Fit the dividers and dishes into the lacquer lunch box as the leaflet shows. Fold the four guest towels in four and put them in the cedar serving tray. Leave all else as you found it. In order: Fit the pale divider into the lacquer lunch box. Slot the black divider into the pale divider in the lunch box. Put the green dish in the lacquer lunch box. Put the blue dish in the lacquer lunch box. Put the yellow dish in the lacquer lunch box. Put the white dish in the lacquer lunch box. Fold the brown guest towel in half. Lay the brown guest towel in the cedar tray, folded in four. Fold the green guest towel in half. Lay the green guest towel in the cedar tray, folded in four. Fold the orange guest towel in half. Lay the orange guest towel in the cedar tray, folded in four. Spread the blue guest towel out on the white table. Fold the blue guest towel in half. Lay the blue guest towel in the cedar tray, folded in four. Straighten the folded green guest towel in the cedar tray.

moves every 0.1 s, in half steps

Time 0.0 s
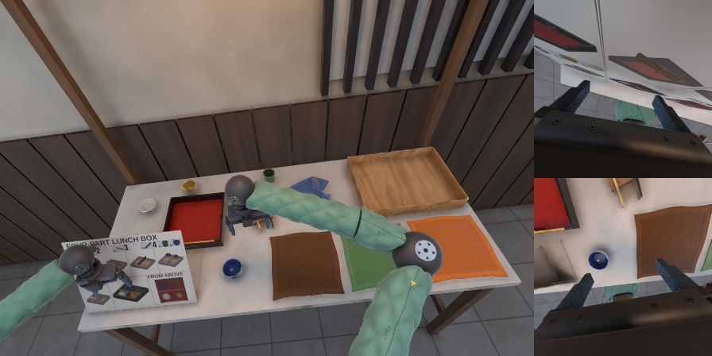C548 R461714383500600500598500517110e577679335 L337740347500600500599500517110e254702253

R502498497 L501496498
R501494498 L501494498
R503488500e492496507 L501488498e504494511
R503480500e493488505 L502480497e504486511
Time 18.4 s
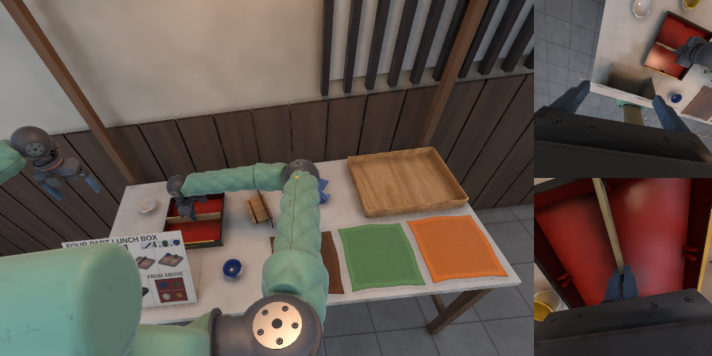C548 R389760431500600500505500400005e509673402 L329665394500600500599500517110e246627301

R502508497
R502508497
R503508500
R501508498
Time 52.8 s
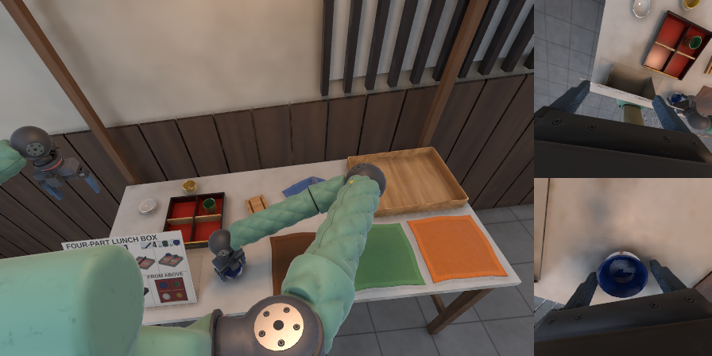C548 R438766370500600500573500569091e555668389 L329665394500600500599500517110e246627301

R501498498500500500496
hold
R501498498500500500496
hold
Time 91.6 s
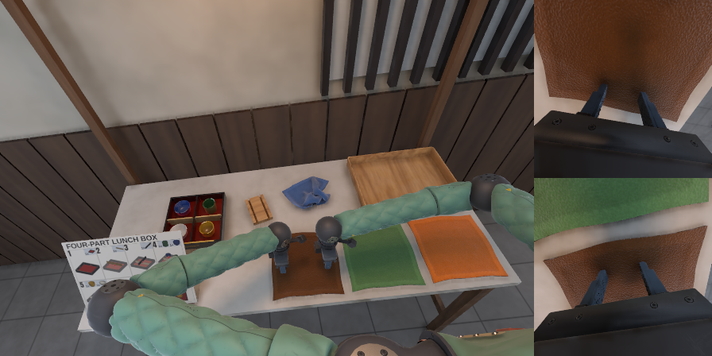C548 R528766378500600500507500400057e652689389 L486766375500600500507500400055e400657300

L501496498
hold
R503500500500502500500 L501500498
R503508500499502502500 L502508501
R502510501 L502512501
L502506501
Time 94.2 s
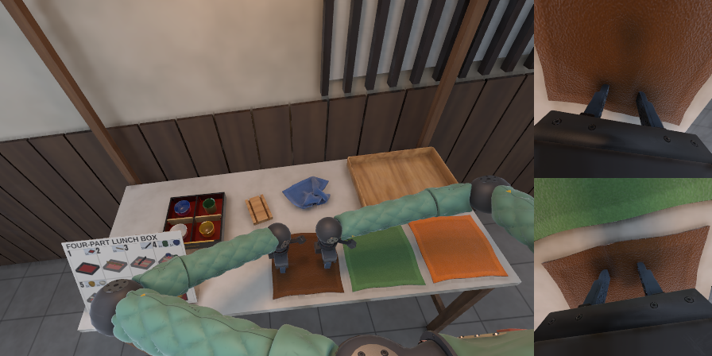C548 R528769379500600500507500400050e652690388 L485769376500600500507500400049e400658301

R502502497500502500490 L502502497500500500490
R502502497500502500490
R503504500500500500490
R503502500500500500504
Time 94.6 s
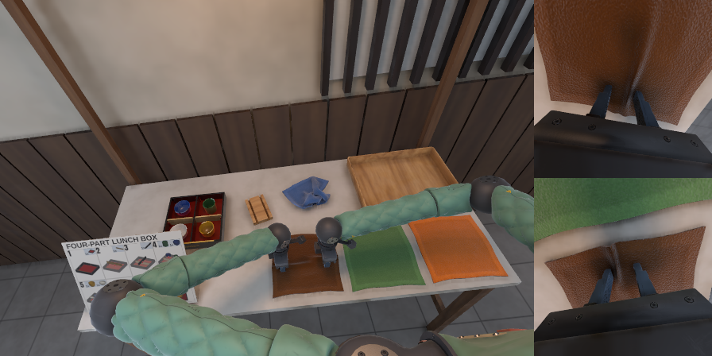C548 R528769379500600500506500400038e652690388 L485769376501600500507500400039e400658301

hold
R502504497500500500496 L502502497500500500494
hold
R502502497 L502502497499500502494
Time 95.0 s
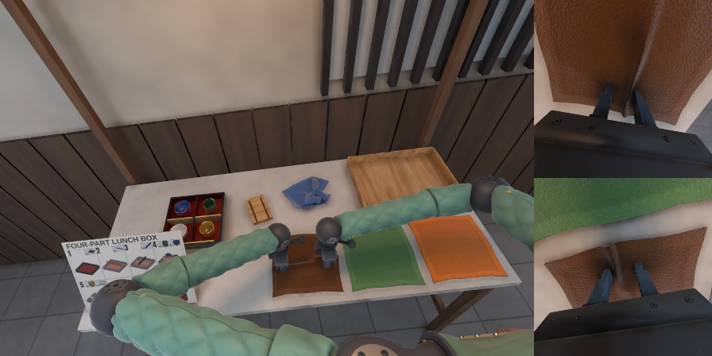C548 R528769379500600500506500400034e652690388 L485769376501600500507500400033e400658301

hold
hold
hold
R503504500500500500490 L501502498500500500492
R503504500500500500490
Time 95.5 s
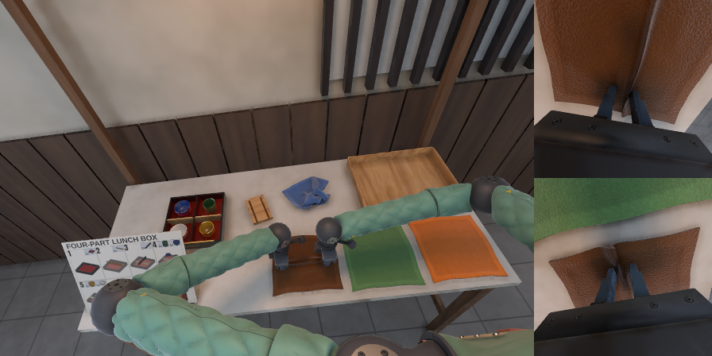C548 R528769379500600500506500400024e652690388 L485769376500600500507500400025e400658302

R502502497500500500504
hold
R501504498500500500496 L501504496502500501493
L501502496
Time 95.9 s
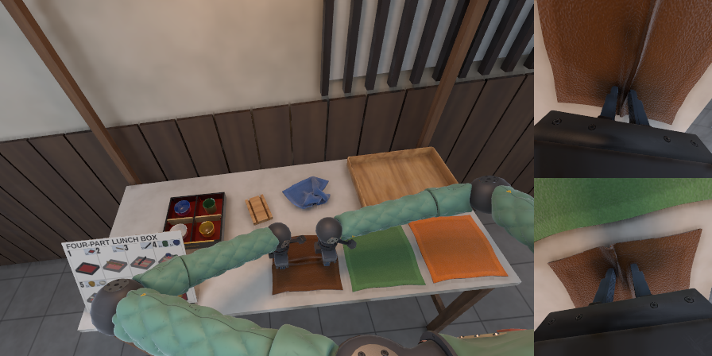C548 R528769379500600500506500400028e652690388 L485769376500600500507500400019e400658301

hold
R504502498
hold
hold
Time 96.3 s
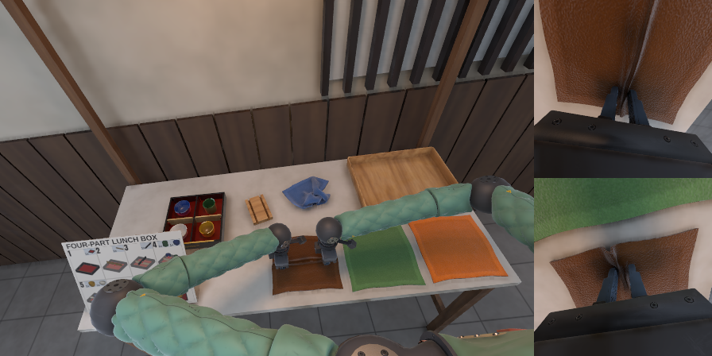C548 R528769379500600500506500400020e652690388 L485769376500600500507500400019e400658301

R501504498500500500490 L502504497500500500493
R501504498500500500490
R502502497500500500503 L501502496
hold
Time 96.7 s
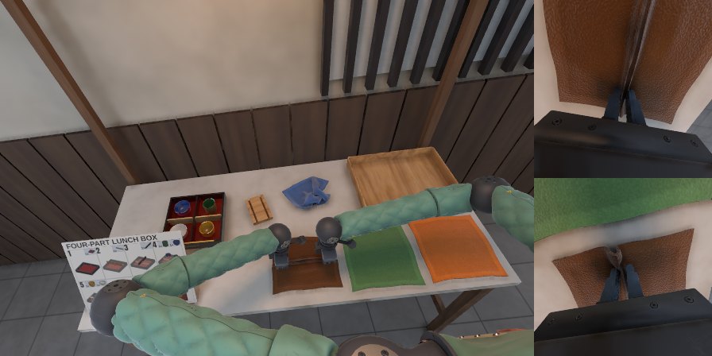C548 R528769379500600500506500400014e652690388 L486769376500600501507501400012e400658301

R501504498500500500493 L501502498497500500495
R501504498500500500493
R504502498500500500493 L502504497500500500500
hold
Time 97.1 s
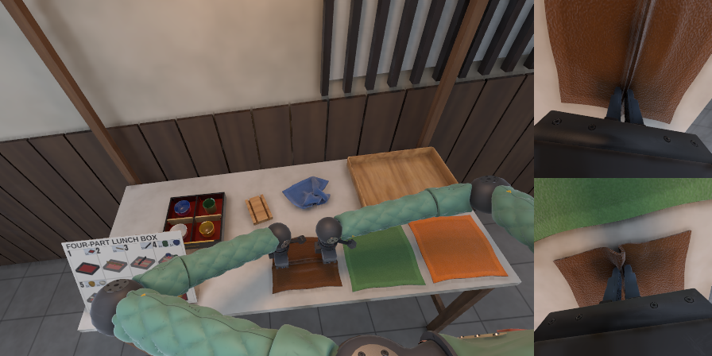C548 R528769379500600500506500400008e652690388 L486769376500600500507500400007e400658301

L501502496
R501504498 L501502496500500500496
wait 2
R502502497
hold
L502504497
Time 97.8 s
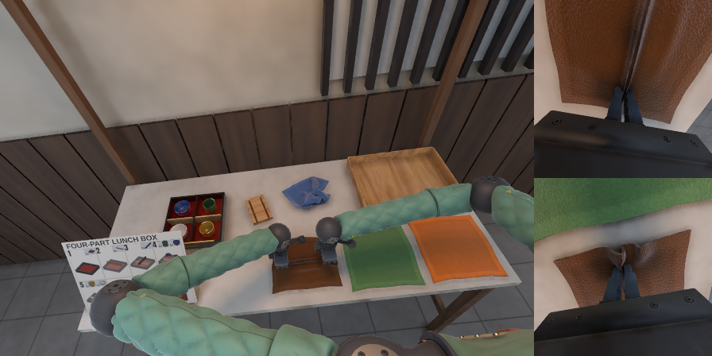C548 R528769379500600500506500400008e652690388 L486769376501600500507500400006e400658301

hold
R503504500
L501502498
hold
hold
R502502497 L501504496
hold
hold
R502504497 L502502497
hold
hold
R504502498
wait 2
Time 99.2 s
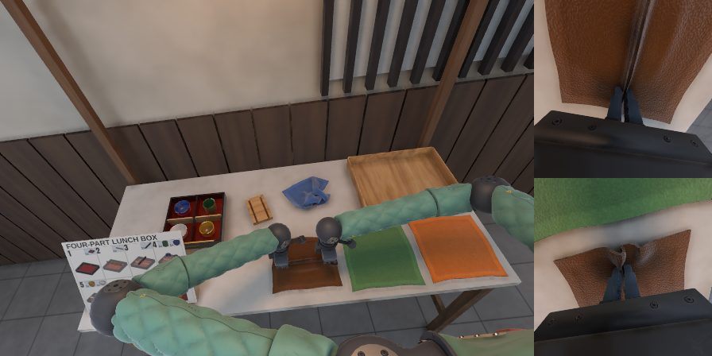C548 R528769379500600500506500400008e652690388 L486769376500600500507500400006e400658301

R501504498
hold
L500504497
hold
R504502498
hold
hold
R501504498 L502502497
hold
hold
R502502497
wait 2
L501504496
hold
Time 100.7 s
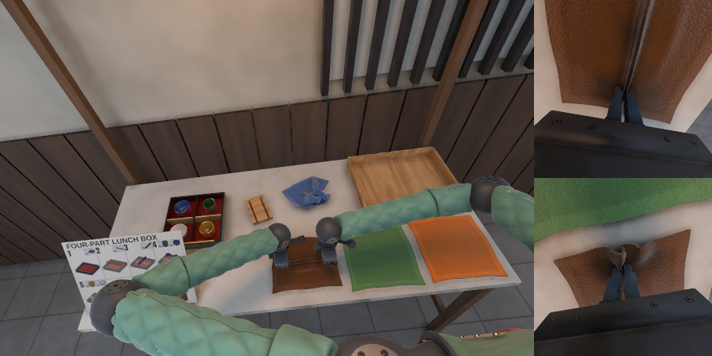C548 R528769379500600500506500400008e652690388 L486769376501600500507500400006e400658301

R502504497
L501502498
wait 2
L501504496
R504502498
hold
L501502496
R501504498
L501502496499500502500
L501504496
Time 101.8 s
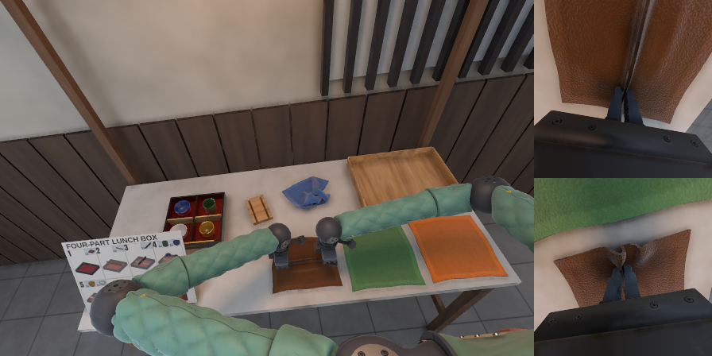C548 R528769379500600500506500400008e652690388 L486769376500600500507500400006e400658301

R502502497
hold
hold
R502504497 L502502497
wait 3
R504492498 L501492496
R504482498 L501482496
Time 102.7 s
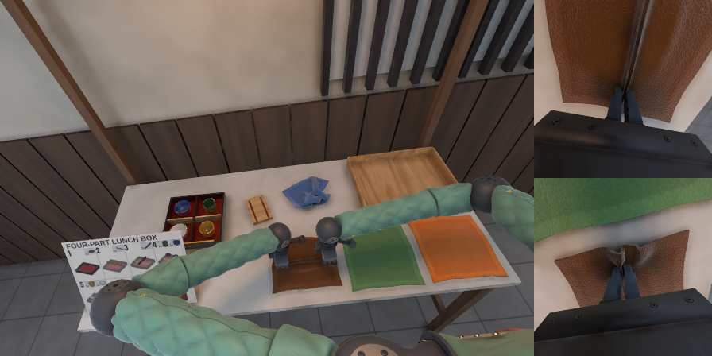C548 R528768379500600500506500400008e652690388 L485768376500600500507500400006e400658301

R501466498 L501466498
R501454498500498500500 L501452498
R503446500 L501446498
R504448501 L502446501
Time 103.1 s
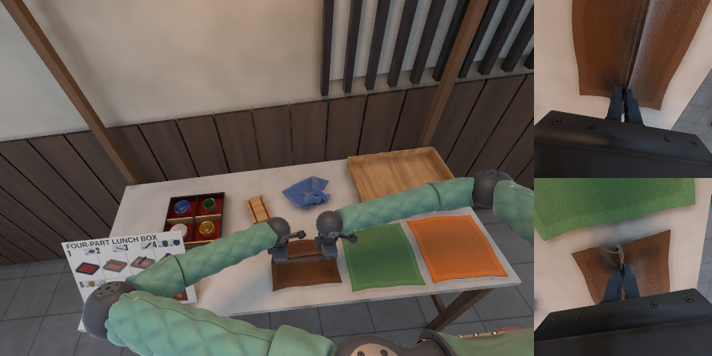C548 R528759379500600500507500400008e653686390 L485759376500600500507500400006e399655299

R503450505 L502450504
R501452511 L500450510
R502452514 L499452514
R500452516 L500452516
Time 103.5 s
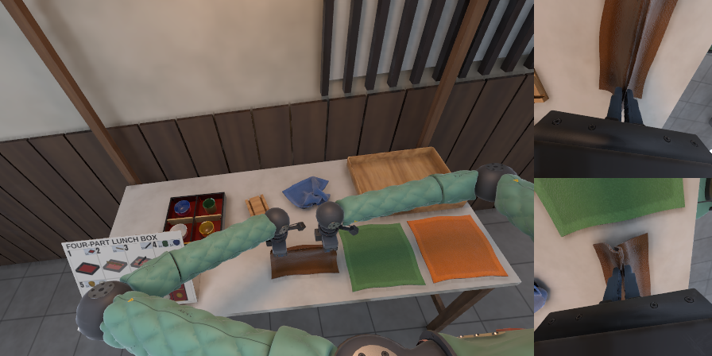C548 R528749382500600500507500400008e653681392 L485749379500600500507500400006e398652298

R500454520 L501454518
R500458523 L500456523e504486518
R501462531 L499462530
R500468536 L499470537
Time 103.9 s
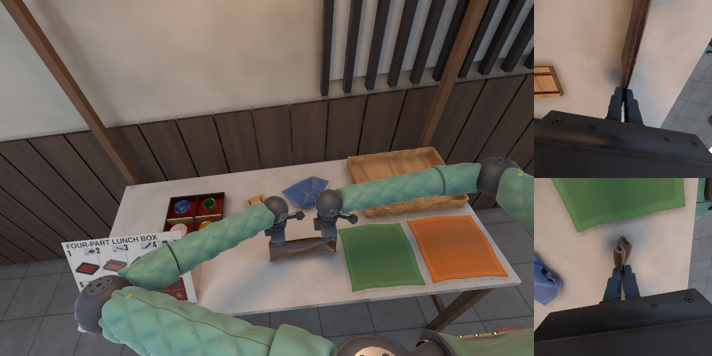C548 R527741388500600500507500400008e653676394 L485741385500600500507500400006e398649300

R501478541 L498478542
R498486544 L498484544
R500492546 L498492544
R499492543 L498494544
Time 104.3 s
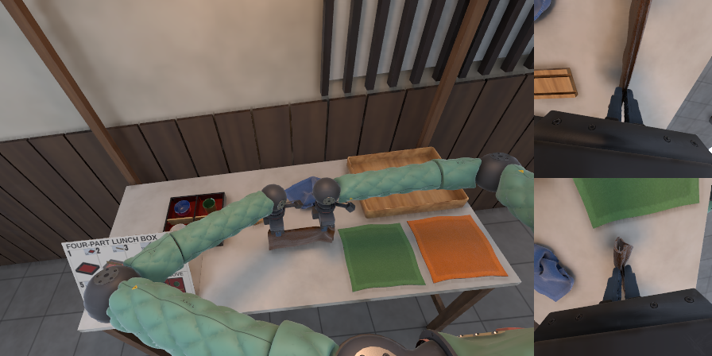C548 R527738398500600499507499400008e653673395 L484739395500600500507500400006e400649305

R501494534 L500494533
R500494523 L500494523
R501496511
L502496501
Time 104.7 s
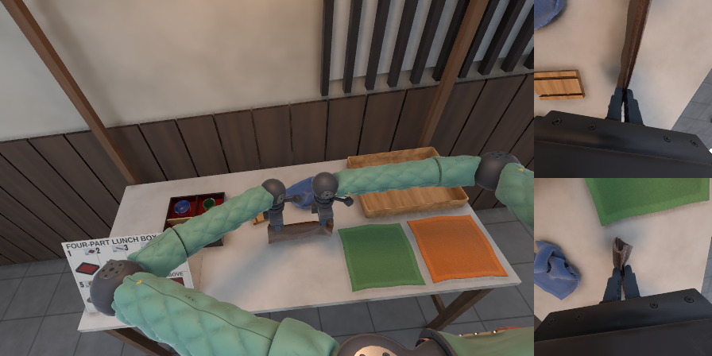C548 R526738402500600499507499400008e653672395 L484738399500600500507500400006e402650308

hold
hold
hold
hold
